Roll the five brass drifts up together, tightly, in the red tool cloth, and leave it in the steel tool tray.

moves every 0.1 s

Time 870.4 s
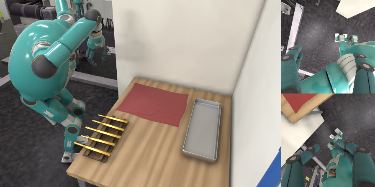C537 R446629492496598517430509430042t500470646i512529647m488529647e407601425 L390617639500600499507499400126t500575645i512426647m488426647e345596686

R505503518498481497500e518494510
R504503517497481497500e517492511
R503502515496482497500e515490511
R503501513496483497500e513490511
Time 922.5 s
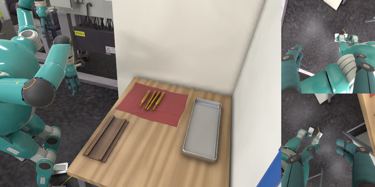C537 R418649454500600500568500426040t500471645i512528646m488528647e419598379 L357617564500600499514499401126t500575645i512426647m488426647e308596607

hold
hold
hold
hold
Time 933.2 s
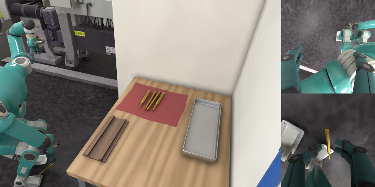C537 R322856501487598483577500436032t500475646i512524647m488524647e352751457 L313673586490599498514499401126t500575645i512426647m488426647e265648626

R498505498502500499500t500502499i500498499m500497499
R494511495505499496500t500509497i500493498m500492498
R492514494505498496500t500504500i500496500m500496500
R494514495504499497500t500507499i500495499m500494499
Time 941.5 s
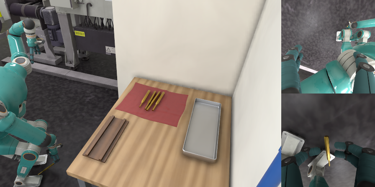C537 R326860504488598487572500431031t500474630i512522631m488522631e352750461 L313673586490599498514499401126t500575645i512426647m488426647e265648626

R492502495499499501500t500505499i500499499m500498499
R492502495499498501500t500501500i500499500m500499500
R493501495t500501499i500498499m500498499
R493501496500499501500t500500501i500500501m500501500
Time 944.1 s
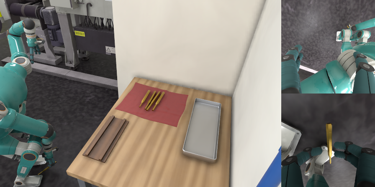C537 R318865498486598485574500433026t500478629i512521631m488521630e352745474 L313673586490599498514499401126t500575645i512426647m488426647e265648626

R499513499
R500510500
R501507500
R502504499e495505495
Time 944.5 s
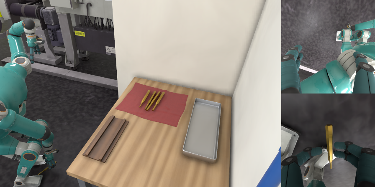C537 R318870497486598485574500432026t500478629i512521631m488521630e347748473 L313673586490599498514499401126t500575645i512426647m488426647e265648626

R503502497e499504492
R506501494e503502492
R507500493e506501492
R509500491e508501490
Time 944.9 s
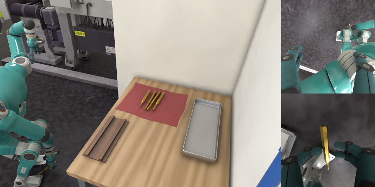C537 R320870495486598485574500432026t500478629i512521631m488521630e348749469 L313673586490599498514499401126t500575645i512426647m488426647e265648626

R510500491e509501487
R511500490501500499500e509500488
R510500490502500498500
R511500490502500498500
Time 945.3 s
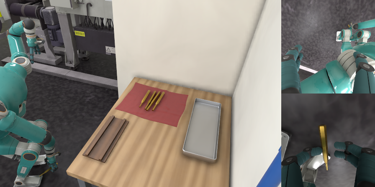C537 R324870491488598486574500432026t500478629i512521631m488521630e352749464 L313673586490599498514499401126t500575645i512426647m488426647e265648626

R511501490503500498500
R511501490504500497500
R510501490505500496500
R509501491505500495500
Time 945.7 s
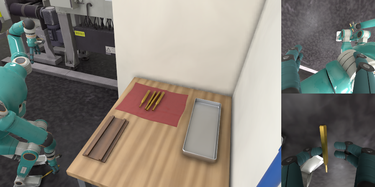C537 R329871487492599492574500432026t500478629i512521631m488521630e356748459 L313673586490599498514499401126t500575645i512426647m488426647e265648626

R508501491504500496500
R507501492503500497500
R506501494503500498500
R505501495502500498500
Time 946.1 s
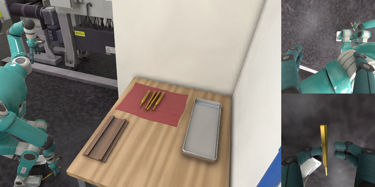C537 R333871484497600498574500432026t500478629i512521631m488521630e358748454 L313673586490599498514499401126t500575645i512426647m488426647e265648626

R504500496
R503500497
R503501498e500501494
Re499502495
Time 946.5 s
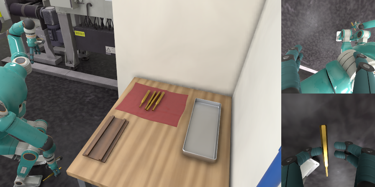C537 R334871482498600498574500432026t500478629i512521631m488521630e358748452 L313673586490599498514499401126t500575645i512426647m488426647e265648626

hold
hold
hold
Rt500502500i500497499m500498500
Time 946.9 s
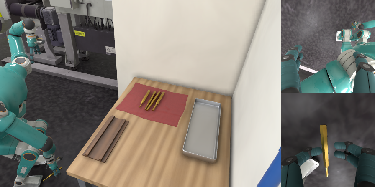C537 R334871482498600498574500432026t500478629i512521631m488521630e358748452 L313673586490599498514499401126t500575645i512426647m488426647e265648626

Rt500505500i500494499m500495500
hold
Ri500495500m500495500
Rt500498500i500495500m500495500
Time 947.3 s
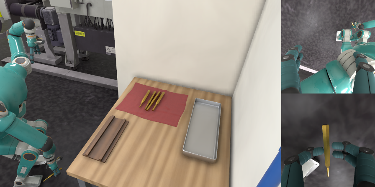C537 R334871482498600498574500432017t500482629i512516630m488517630e358748452 L313673586490599498514499401126t500575645i512426647m488426647e265648626

Ri500495500m500495500
Ri500495500m500495500
Ri500495500m500495500
Ri500495500m500495500
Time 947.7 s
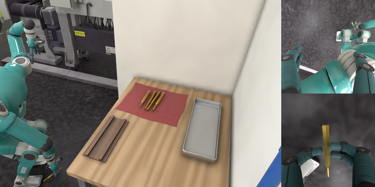C537 R334871482498600498574500432015t500480629i512511630m488512630e358748452 L313673586490599498514499401126t500575645i512426647m488426647e265648626

Ri500501500m500495500
Ri500502500m500495500
Rt500503500i500499500m500501500
Rt500505499i500497499m500500499
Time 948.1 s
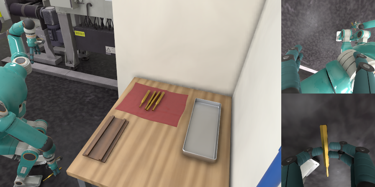C537 R334871482498600498574500432012t500479629i512510630m488507630e358748452 L313673586490599498514499401126t500575645i512426647m488426647e265648626

Rt500506498i500495498m500499498
Rm500497498
Rt500505498i500496498m500496498
Rt500506498i500495498m500495498
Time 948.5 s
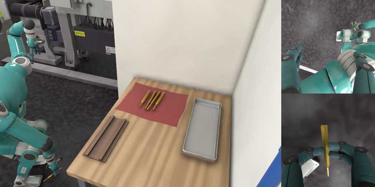C537 R334871482498600498574500432009t500482629i512508630m488508630e358748452 L313673586490599498514499401126t500575645i512426647m488426647e265648626

R499499500t500508496i500493497m500493497
Rt500509496
Ri500492496m500492496e499501495
Rt500510495
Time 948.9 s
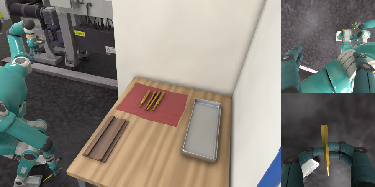C537 R334871482498600498574500432009t500482630i512508631m488508631e358749451 L313673586490599498514499401126t500575645i512426647m488426647e265648626

hold
R500498500e500500495
R500497499
R500496499
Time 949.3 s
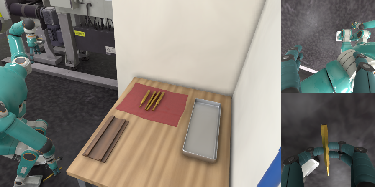C537 R334870482498600498574500432008t500482630i512508631m488508631e358749449 L313673586490599498514499401126t500575645i512426647m488426647e265648626

R500494501
R500492501
R500491500
R501491500
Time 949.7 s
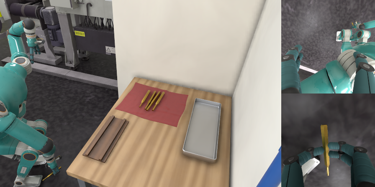C537 R334867482499600498574500432009t500482630i512508631m488508631e361747448 L313673586490599498514499401126t500575645i512426647m488426647e265648626

R500494500
hold
hold
hold
R506498501500499500500
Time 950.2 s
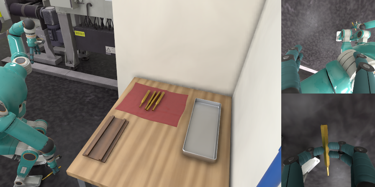C537 R334866482498600498574500432009t500482630i512508631m488508631e362747448 L313673586490599498514499401126t500575645i512426647m488426647e265648626

R514496502501497500500
R524493502501496500500
R531490503500495500500
R535487504500494500500
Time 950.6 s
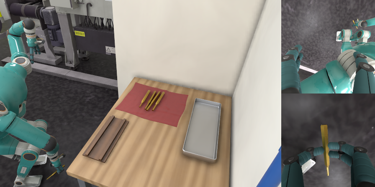C537 R342864483499600499577500436009t500482630i512508631m488508631e367742448 L313673586490599498514499401126t500575645i512426647m488426647e265648626

R537484504501494500500e519483496
R535477503501494499500
R530470502500494499500
R522465501500494500500
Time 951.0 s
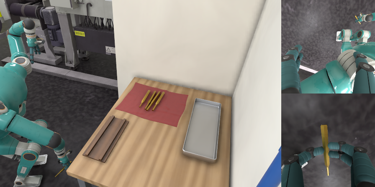C537 R359853485500600500583500445008t500482630i512508631m488508631e377732446 L313673586490599498514499401126t500575645i512426647m488426647e265648626

R514461499500495501500
R510458499500495500500
R508458499500495500500
R507458499500496500500e518465496
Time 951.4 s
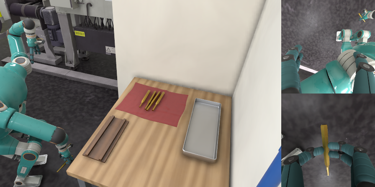C537 R364835484500600501588500452008t500482630i512508631m488508631e387718442 L313673586490599498514499401126t500575645i512426647m488426647e265648626

R508458499499496500500
R508458498499496501500
R507458498500495501500
R507460499500496500500
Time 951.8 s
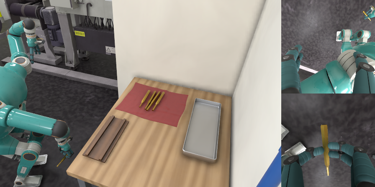C537 R368816483500600500591500458008t500482630i512508631m488508631e393702439 L313673586490599498514499401126t500575645i512426647m488426647e265648626

R506463499500496500500
R505470499500497501500
R504478499500498501500e502486490
R502489500e500496492
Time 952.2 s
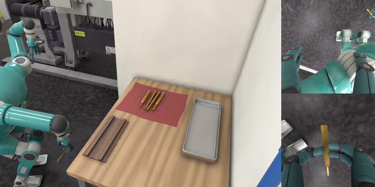C537 R370803483500600501593500462008t500482630i512508631m488508631e395691435 L313673586490599498514499401126t500575645i512426647m488426647e265648626

R501497500e499501498
hold
hold
Rt500510493i500493496m500493496
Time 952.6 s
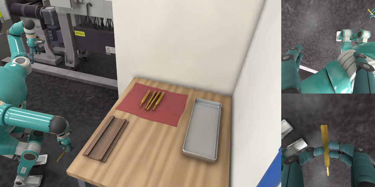C537 R370802483500600500593500462008t500482630i512508631m488508631e395691434 L313673586490599498514499401126t500575645i512426647m488426647e265648626

R500496500e498501495 L500497500
R500491500e495500489 L499492500e501493502
R501486499500500499500e493495488 L499487500e501488503
R501482500e491491488 L499482500e502483504
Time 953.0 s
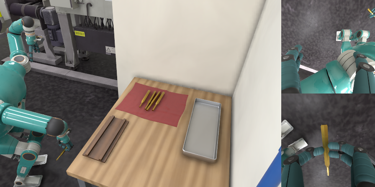C537 R371797483501600500593500462009t500482630i512508631m488508631e394690431 L312669586490599498514499401126t500575645i512426647m488426647e265645627

R501478500e491487488 L499478500500500499500e502479504
R500474500e491483489 L500475500e503477503
R500475500e492483491 L500476500e503477502
R500479500e493484494 L500479500e502478502
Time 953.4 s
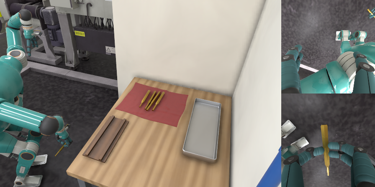C537 R371786483501600500593499462009t500482630i512508631m488508631e390683426 L312658586491600498514499401126t500575645i512426647m488426647e266635628

R500481499e494484495 L500481500e501479501
R500479500e494484495 L500480499e501479501
R500480500e494484496 L500481500e501480501
R500480500e495483497 L500480500e501479501
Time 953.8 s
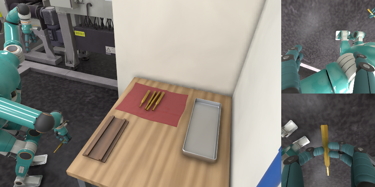C537 R371779483501600500592499462009t500482630i512508631m488508631e387676424 L312650586491600498514499401126t500575645i512426647m488426647e266626629

R500481500e495484497 L500481500e500479501
R500480500e495484497 L500481500e500479501
R500479500e495483497 L500479500e501479501
R500478500e495483496 L500479500e501479501
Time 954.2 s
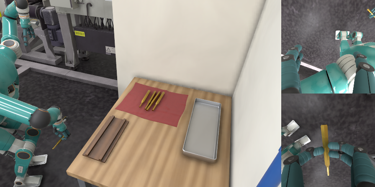C537 R371769483501600500593499462009t500482630i512508631m488508631e385668422 L312640586491600498514499401126t500575645i512426647m488426647e267617629

R500479500e495483496 L500480500e501479500
R500478500e495483497 L500479500e501479500
R500479500e495484497 L500480500e501479500
R500480500e495484497 L500480500e500479500
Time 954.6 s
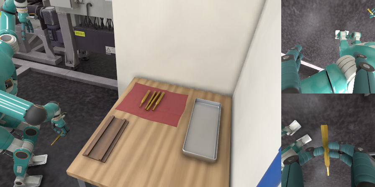C537 R371759483501600500592499462009t500482630i512508631m488508631e382661420 L312631586491600498514499401126t500575645i512426647m488426647e267608630

R500481500e495484498 L500480500e500479500
R499480500e494484497 L500480500e500479500
R499480500e493485497 L500481500e499478500
R499483500e492486498 L501483500e496476499
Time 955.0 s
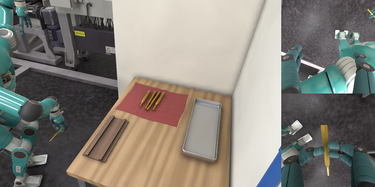C537 R371751483501600500593499462009t500482630i512508631m488508631e380653419 L312622586491600498514499401126t500575645i512426647m488426647e267598630

R499488500500499501500e492490498 L501488500e495478498
R499494499e494498497 L501494500500500501500e497487499
R498499499e496504497
hold
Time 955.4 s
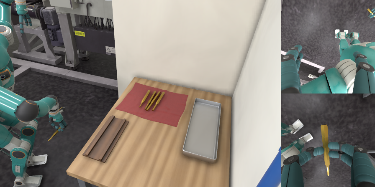C537 R370749483500600500593500463009t500482630i512508631m488508631e377652418 L313620586490599498514499401126t500575645i512426647m488426647e266592629

hold
hold
R502492502
R503483504
R504474506
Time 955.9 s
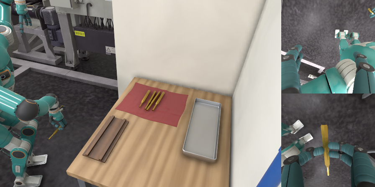C537 R371745483500600501593500463009t500482630i512508631m488508631e377650418 L313620586490599498514499401126t500575645i512426647m488426647e265592629

R506467509
R507460511
R508455512
R509451513
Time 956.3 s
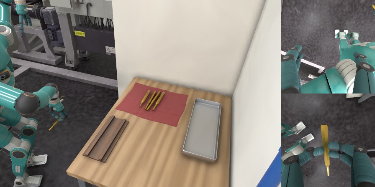C537 R374729488500600501593500463009t500482630i512508631m488508631e380641418 L313620586490599498514499401126t500575645i512426647m488426647e265592629

R509450514 L500500500
R508451513499501501500
R508451513e505470508
R509451513500500500500e504468508
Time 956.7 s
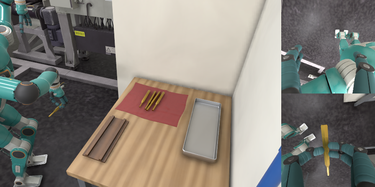C537 R378707493500600500593500462009t500482630i512508631m488508631e383628421 L313620586490599498514499401126t500575645i512426647m488426647e266592629

R509451513
R508451513
R508451513
R509451513
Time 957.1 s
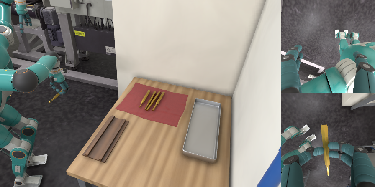C537 R382685499500600500593500462008t500482630i512508631m488508631e383616425 L313620586490599498514499401126t500575645i512426647m488426647e266592629

R509452513
R508451513
R507453513e497473512
R507456512
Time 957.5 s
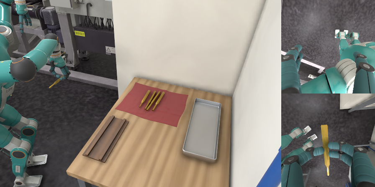C537 R385666504500600500593500462009t500482630i512508631m488508631e383605430 L313620586490599498514499401126t500575645i512426647m488426647e266592629

R507462510
R505472507
R504479505
R502489503
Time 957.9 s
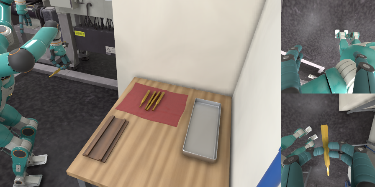C537 R388652508500600499593500462009t500482630i512508631m488508631e381599434 L313620586490599498514499401126t500575645i512426647m488426647e266592629

R501496501
hold
hold
hold
B504498500
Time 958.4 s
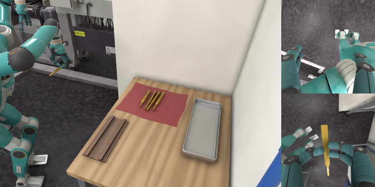C537 R388650508500600499593500462009t500482630i512508631m488508631e381598434 L313620586490599498514499401126t500575645i512426647m488426647e265592629

B511494500
B519489500
B527485500
L502500499 B534482500
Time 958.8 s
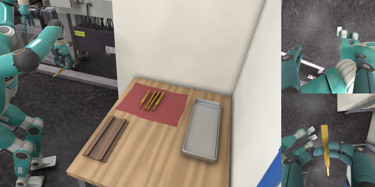C537 R396650505501600499593499462009t500482630i512508631m488508631e390598431 L321620583490599498514499401126t500575645i512426647m488426647e274592626

B540479500
B545475500
B550472500
B554471500
